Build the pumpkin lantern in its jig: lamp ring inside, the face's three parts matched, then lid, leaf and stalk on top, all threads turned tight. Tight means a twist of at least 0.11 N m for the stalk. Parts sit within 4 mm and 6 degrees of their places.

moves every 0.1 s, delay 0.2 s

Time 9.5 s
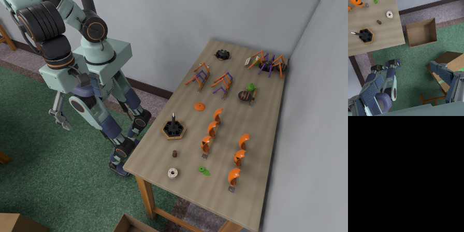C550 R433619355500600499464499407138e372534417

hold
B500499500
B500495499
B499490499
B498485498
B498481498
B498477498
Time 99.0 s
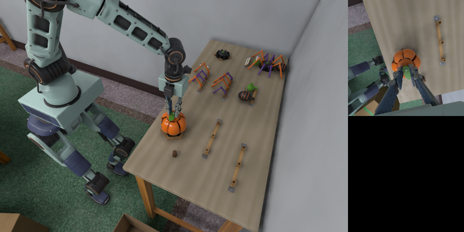C550 R503660392500600500592500460021e430541382

R500502500500500500515
hold
hold
hold
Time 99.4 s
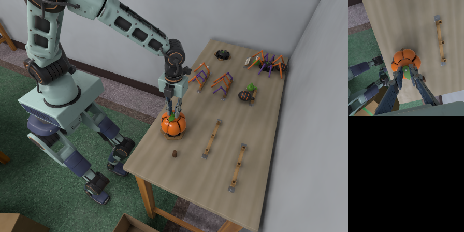C550 R503660392501600500592499460024e430541382

hold
hold
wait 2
R500490499
R500480497500500500508
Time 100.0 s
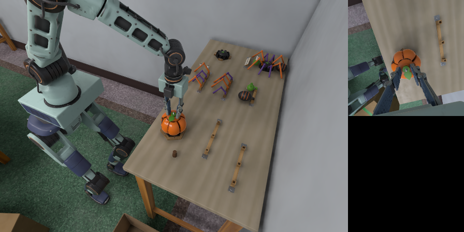C550 R502660393501600500592499460035e430541382

R501480491
R501487483
R502499469
R502509458
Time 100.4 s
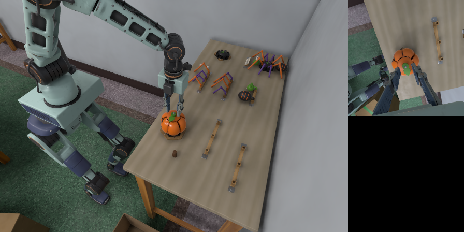C550 R503653390501600500592499460044e426539382

R502521449500500501500
R503529448
R502533456
R501533468
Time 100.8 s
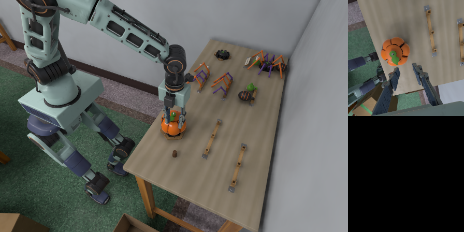C550 R504659371500600500592500460044e429544372

R501529482
R501524493
R500516498
R500509500499500500500
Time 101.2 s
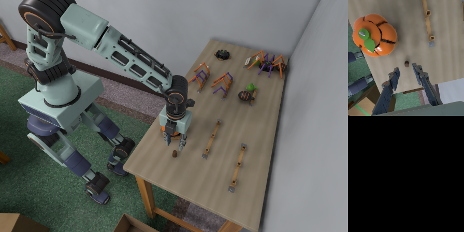C550 R505673359500600501592500460044e434551366

hold
R500501501
hold
hold
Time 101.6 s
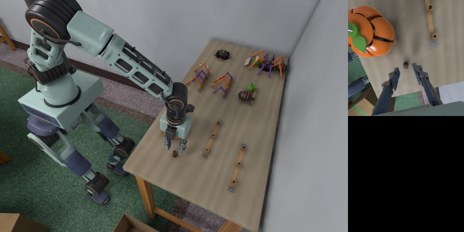C550 R505676359500600500592500460044e435552366

hold
R500505500500493500500
R500511500500486499500
R500514500500482499500
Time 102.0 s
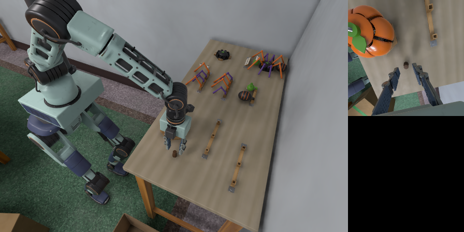C550 R505677359500600499593500464044e436552365

R500514500500481499500
R500514500500487500500
R500513500500494500500
R500510500
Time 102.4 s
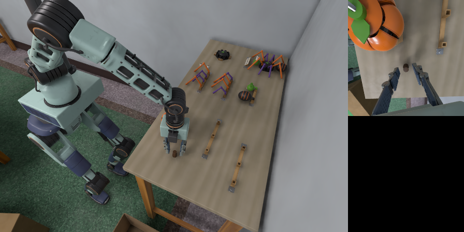C550 R505683359501600500599499487044e437556362

R500507500
R500504500
R500502500
hold
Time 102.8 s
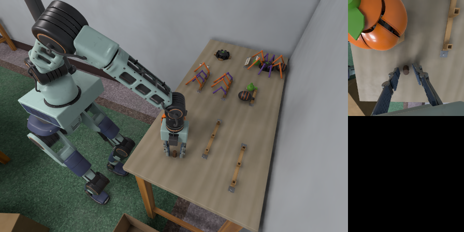C550 R505686359501600500599499489044e438557362

R500501500500500500465
hold
R500500500
hold
hold
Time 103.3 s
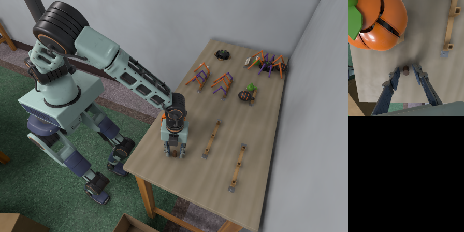C550 R505687359501600500599499489033e438558361

hold
hold
hold
R500486500500495500500
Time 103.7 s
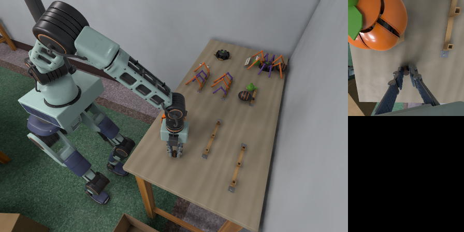C550 R505687359501600500599499489019e438558361

R500471502500488500500
R499458506500479500500
R498455512500472501500
R497457518500469501500
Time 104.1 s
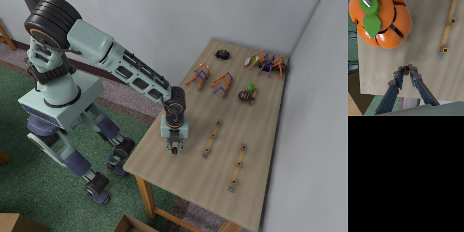C550 R505676360502600500600498506019e433552362

R497462523500468501500
R497469530500467501500e487490504
R497474537500467501500
R495479545500466501500
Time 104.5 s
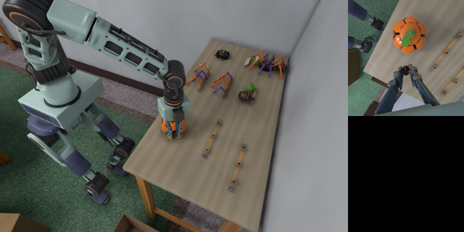C550 R503659370501600500585499552019e425546365

R494483550500465501500
R495490542500473501500
R497497529501484500500
R498501516502491500500
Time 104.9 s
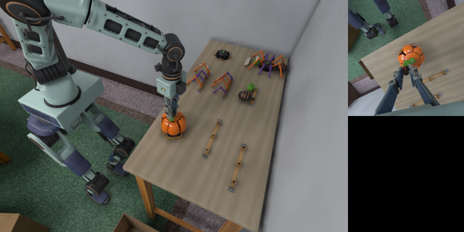C550 R501651389501600499552501586019e424542369

R499503507501496500500
hold
R501502501500500500500
hold
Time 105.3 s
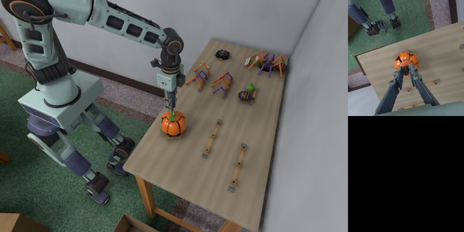C550 R500652394501600500544500590019e424542370

hold
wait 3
R503501497
R506502495
R506504496501499500500
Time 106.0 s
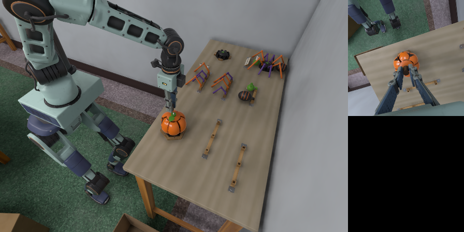C550 R500652394501600500544500590019e425543370

R504505498
R502505499
R501506500
R500507500
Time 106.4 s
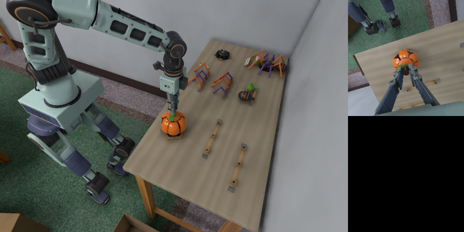C550 R502654392501600501543499590019e427545368

R500506500
R500503500
hold
hold
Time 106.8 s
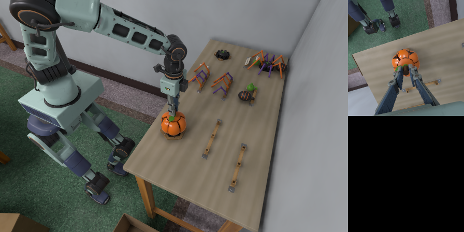C550 R503656392501600501543499590019e428545368

R499502500500524500500
R499502500500547500500
R500502500500555500500
R500502499500556501500
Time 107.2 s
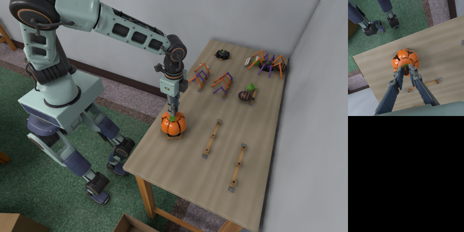C550 R503656392501600501563499577019e427543371

R499502499500557501500
R499502500500556500500
R499502500500557500500
R499501500500557501500
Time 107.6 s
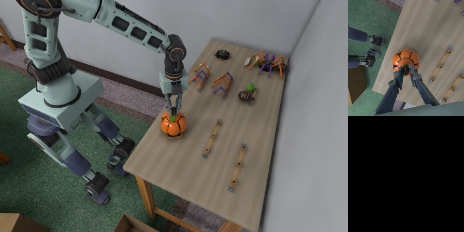C550 R503656393501600500600499506019e428540379

R499501500500557501500
R499501500500557501500
R499501500501557501500
R499501500501555500500
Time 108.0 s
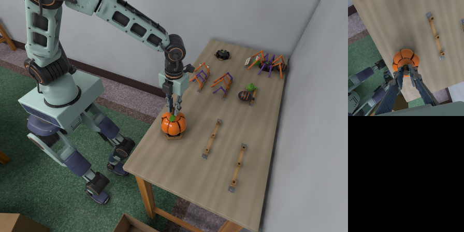C550 R503656393501600500571500429019e428539386

R499501500501556500500
R500501500500557501500
R500501500500556501500
R500501500501555500500
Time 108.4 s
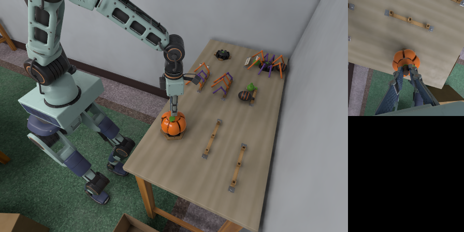C550 R503656392500600501495501400019e429538392

R499501500501556500500
R500501501501556500500
R500501501500556501500
R500501500500556501500
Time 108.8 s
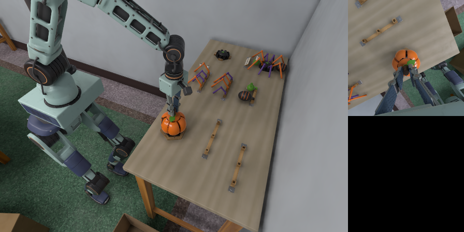C550 R503656392500600501423501437019e429537397

R500500500500555500500
R500500500500556500500
R500500500501556500500
R500500500501555500500e502500507
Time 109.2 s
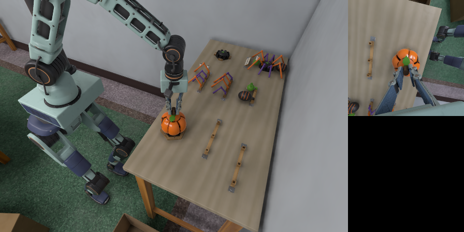C550 R503656392500600501400500504019e429537400

R500500500500555501500
R500500500500555501500
R500500500501556501500
R500500500501553500500
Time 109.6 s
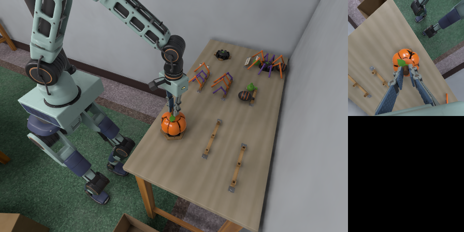C550 R503656392500600501444500583019e430537406

R500500500500533500500
R500500501500512500500
hold
R500500500
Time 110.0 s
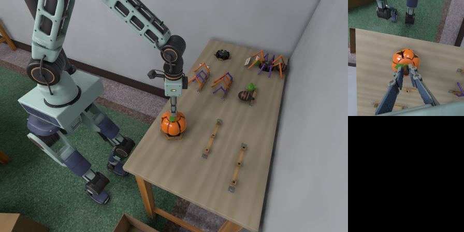C550 R502657392501600501501499600019e430538409

R500500500500500500511
hold
hold
hold
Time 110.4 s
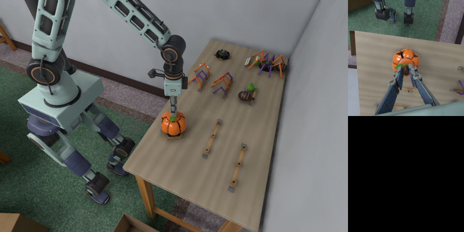C550 R503657392501600500502500600023e430538410

R500500500501496500500
R500500500500475500500
R500500500500453500500
R500500500500442500500
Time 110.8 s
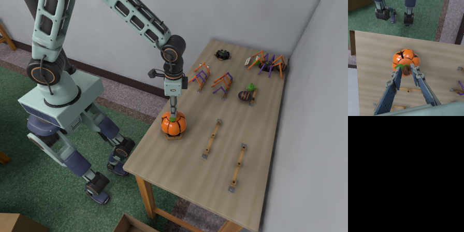C550 R502657392501600501496499600030e430538408

R500500500500440499500
R500500500500439499500
R500500500500440500500
R500500500500441500500
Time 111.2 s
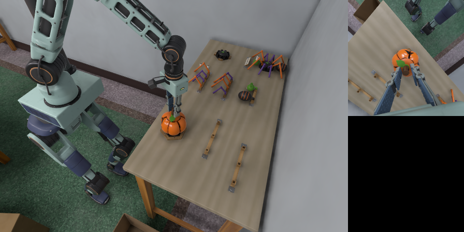C550 R503657393500600501422500562030e430537403

R500500500500441499500
R500500500500439499500
R500500500500440500500
R500500500500440500500
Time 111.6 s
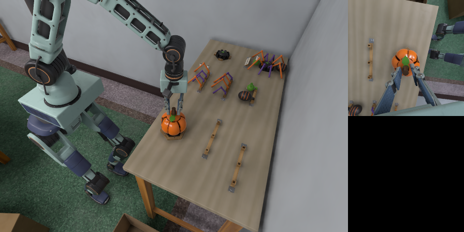C550 R502657392500600501403500477030e429537398

R500500500500441499500e498501485
R500500500500440499500
R500501500499441500500
R500501500499441500500
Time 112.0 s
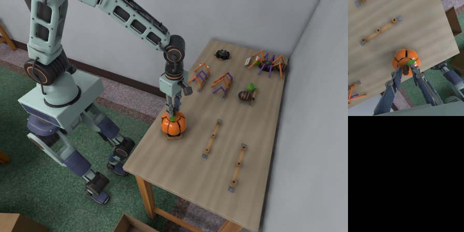C550 R502656393500600501458501409030e429538392

R500500500500440500500
R499500499500441500500
R500500500500441500500
R500500500500439500500
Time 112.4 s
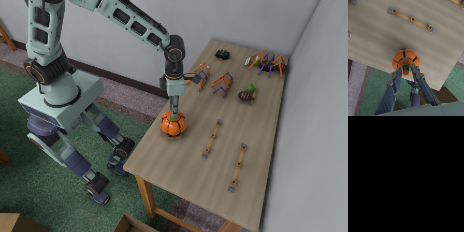C550 R503657392500600500543500410030e428539387

R500501500500440500500
R500501500500441500500e499506481
R500500500500441500500
R500500500500440500500
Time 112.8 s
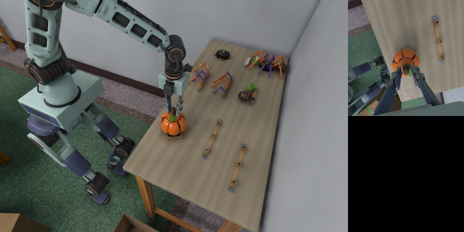C550 R502657392500600500598500478030e428540379

R500500501500440500500
R500501501500440500500
R500501500500440500500
R499501500500440500500
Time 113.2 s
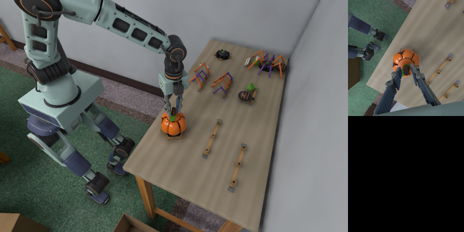C550 R503656393500600500578499563030e428544372

R500500500500444500479
R500500500500465500500
hold
R500500500501498500500
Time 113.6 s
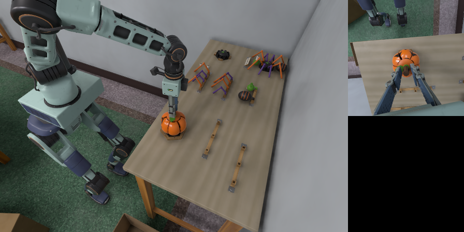C550 R503657393501600500506500600023e428548364

R500500500501504500500
R500500500500525500500
R500500500500548500500e500491515
R500500500500559500500
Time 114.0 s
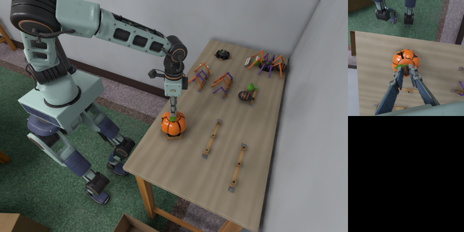C550 R503657392501600501508499600019e428547365

R500500500500559500500
R500500500500560500500
R500500500500560500500
R500499499500560500500
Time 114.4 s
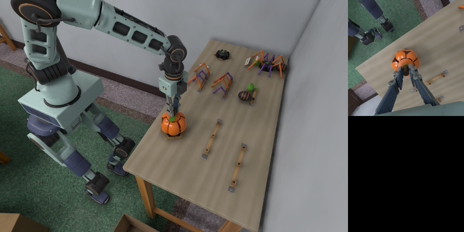C550 R503657393501600501581499559019e428542374

R500499499500560500500
R500499500500560500500
R500499500500560501500
R500499500500560501500
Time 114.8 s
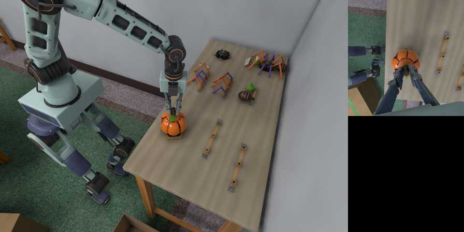C550 R503657392501600501596499474019e428540382

R500499500500559501500
R499499500500561500500
R500499500500560500500
R500499500500559500500
